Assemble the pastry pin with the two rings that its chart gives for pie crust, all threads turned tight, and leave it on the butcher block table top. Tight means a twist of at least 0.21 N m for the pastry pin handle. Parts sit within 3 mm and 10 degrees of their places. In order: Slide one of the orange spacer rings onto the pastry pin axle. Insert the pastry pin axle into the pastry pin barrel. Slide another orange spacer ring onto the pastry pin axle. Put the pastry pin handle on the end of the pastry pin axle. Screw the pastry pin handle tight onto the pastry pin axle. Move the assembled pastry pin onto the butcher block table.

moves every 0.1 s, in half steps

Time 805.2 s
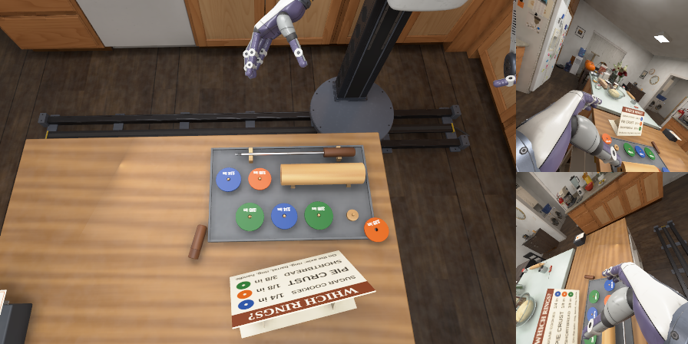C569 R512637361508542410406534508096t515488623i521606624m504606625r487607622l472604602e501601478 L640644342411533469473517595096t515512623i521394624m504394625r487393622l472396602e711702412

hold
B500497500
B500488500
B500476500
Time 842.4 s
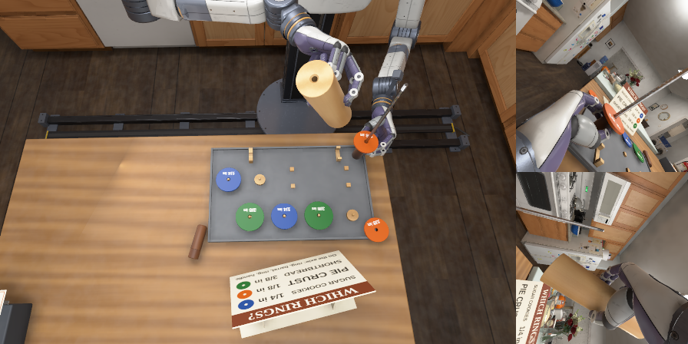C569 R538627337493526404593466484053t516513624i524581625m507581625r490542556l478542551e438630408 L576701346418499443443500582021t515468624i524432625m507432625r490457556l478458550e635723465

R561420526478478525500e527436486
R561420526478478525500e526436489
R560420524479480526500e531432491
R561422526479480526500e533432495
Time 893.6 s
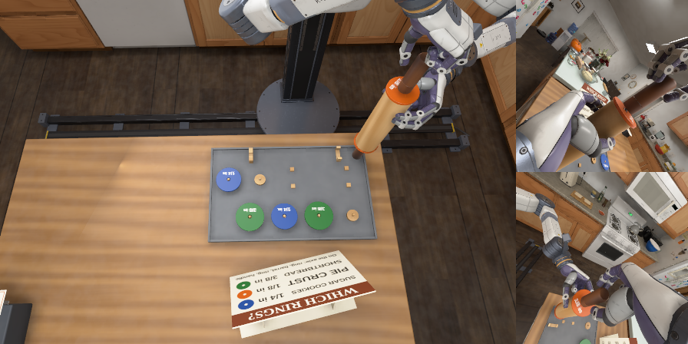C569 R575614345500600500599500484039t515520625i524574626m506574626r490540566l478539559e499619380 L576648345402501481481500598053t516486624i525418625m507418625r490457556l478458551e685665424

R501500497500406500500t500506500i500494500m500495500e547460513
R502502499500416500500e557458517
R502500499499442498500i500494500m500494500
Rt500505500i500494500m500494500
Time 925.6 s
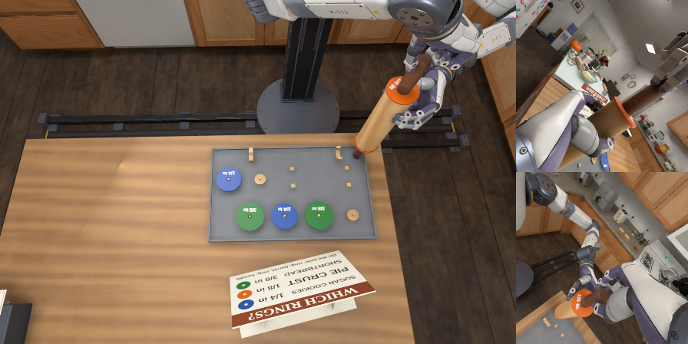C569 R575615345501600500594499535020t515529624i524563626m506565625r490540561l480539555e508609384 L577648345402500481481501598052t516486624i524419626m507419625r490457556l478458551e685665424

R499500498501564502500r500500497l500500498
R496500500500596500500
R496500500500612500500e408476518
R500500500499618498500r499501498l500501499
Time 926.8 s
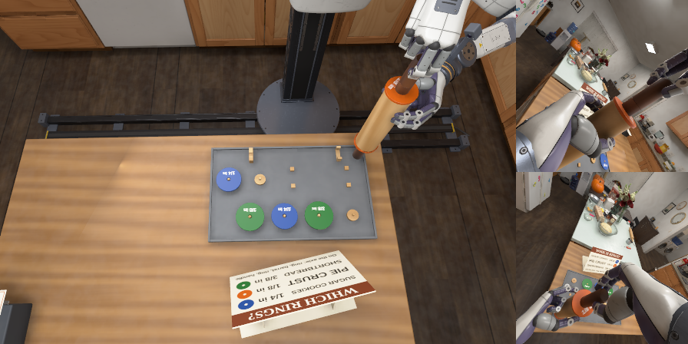C569 R575615345501600501461501408020t515529624i524563625m506564625r490542556l478542551e506584398 L576648345402500482482500598053t515486624i525419626m507418625r490457556l478458551e685665424

R501500497501610502500t502516496m500493498r500501500
R500500500500584500500t501508498i499496499m500497499
R500500500500550500500t500500499i500501500m500501500r500499500
R497500499500524500500t500498500i500503500m500502500r500499500
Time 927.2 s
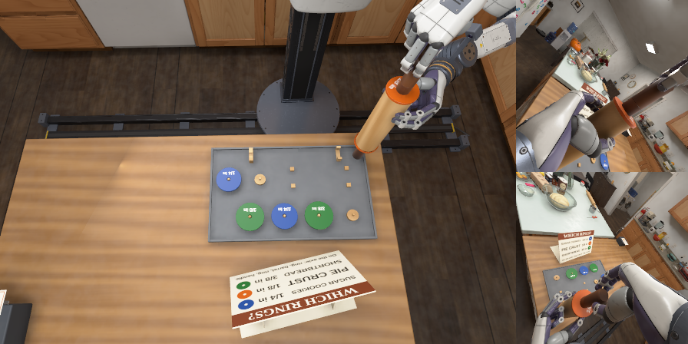C569 R575615345501600500421501439022t515527624i524564626m506565625r490542556l478542551e524586401 L576648345402500482482500598053t515486624i525419626m507418625r490457556l478458551e685665424

R497500499t500496500i500505500m500505500
R500500500500484500500t500494500i500510500m500507500r500499502l500499502
R502500499500456500500t500494500i500508500r500499503l501498505e454484498
R501500497500426500500t500496500i499504500r500499508l500499504
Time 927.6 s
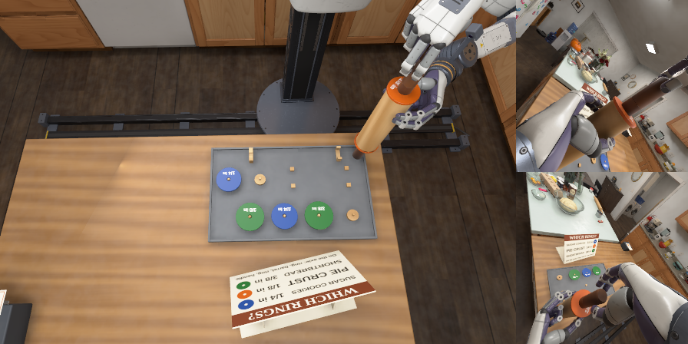C569 R575615345501600500432501426036t515521624i524573626m506571625r490541558l478540554e521585401 L577648345402500481481500598052t515486624i525419626m507418625r490457556l478458551e685665424

R497500499500404500500t500499500l501498504
R497500499500390500500t500501500l500499504e386504481
R499500498499386498500r500500502l501499504 Lt502460488
R502500499499384498500r500500502
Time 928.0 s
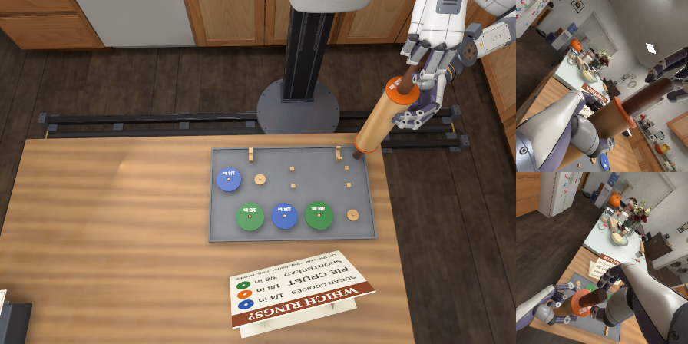C569 R575615345501600500501500400036t515521624i523572626m506572625r490540564l479539558e501585397 L576648345402500481481500598052t516486624i525419626m507418625r490457556l478458551e685664424

R502502499499384498500e413552470
R499502498499384498500l500500501
R499500498499386498500
R499500498499386498500
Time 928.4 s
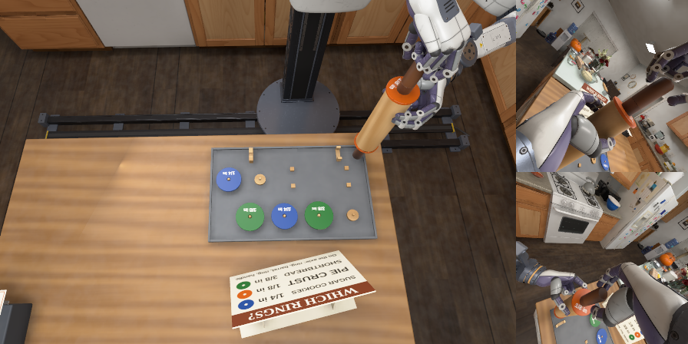C569 R575615345500600500572500431036t515521624i523572626m506572625r490540566l479539559e487597391 L576648345402500481481500598052t516486624i525419626m507418625r490457556l478458551e685665424

R501502497500386500500e514562466
R501502497500386500500
R503500497500386500500i500498500m501499500
R501502497499396498500t500504500i500494500m501495500
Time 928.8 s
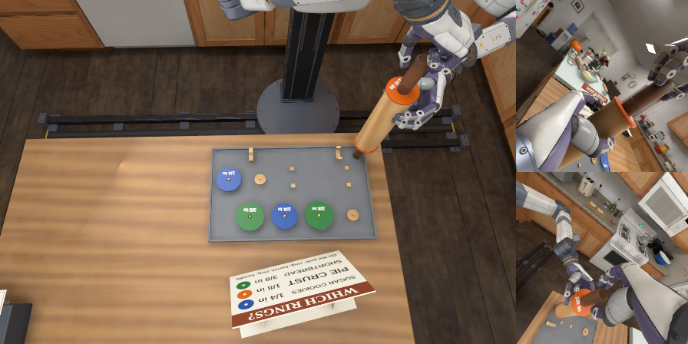C569 R575615345500600500600500502035t515521624i523571626m506572625r490540566l479539560e494608384 L576648345402500481481500598052t516486624i525419626m507418625r490457556l478458551e685665424

R502502499499414498500
R500502500500442500500t500504500i500494500m500495500
R500502500t500503500i500494500m500495500
Rt500503500i500494500m500501500
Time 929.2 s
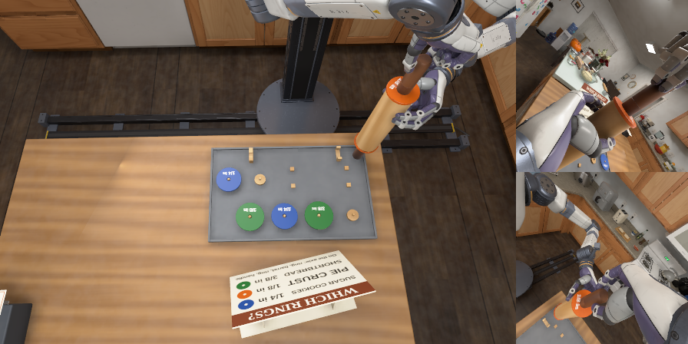C569 R575615345501600500593499536024t515526624i524565626m507566625r490540566l479539560e507608384 L577648345402500481481500598053t516486624i525419626m507418625r490457556l478458551e685665424

Rt500503500i500500499
Rt500504500i500501499
Rt500503500i500495499m500497500
Rt501508498i499491498m499493498r500500498l500501498
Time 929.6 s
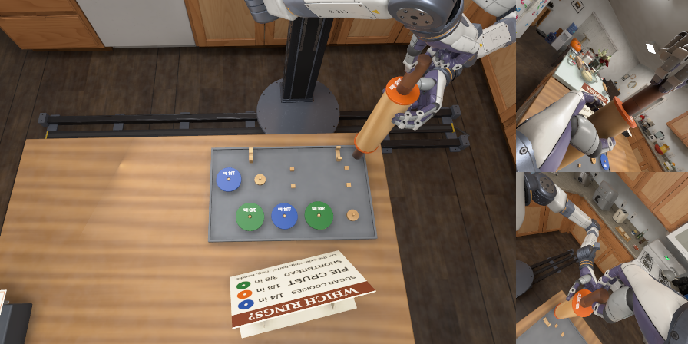C569 R575615345501600500594499535023t515528624i524565626m507567625r490540566l479539560e507608384 L576648345402500481481500598053t516486624i525419626m507418625r490457556l478458551e685665424

Rt501514496i498487497m499490497r500500497l501500497
Rt501510497i499492498m499494498l501501497
R499500498500508500500m500496499r500500497l501501497
R499500498500542500500r500500497e445498499
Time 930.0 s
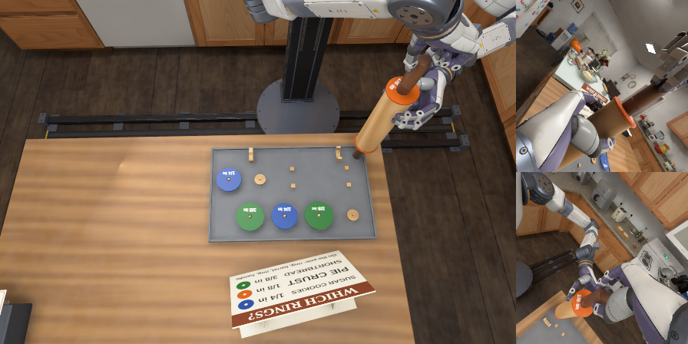C569 R575615345500600500595500531020t515528624i524563626m506565625r490541562l479540556e507609384 L576648345402500481481500598052t516486624i525419626m507418625r490457556l478458551e685665424

R499500498500580500500l500500498
R497500499500606500500t502511497i498492498m500495498r500500497l500500498
R498500501502614499500t502512497i498491498l500500498e419466524
R500500500502620499500t503514496i498490497m500494498r500501497l500501498
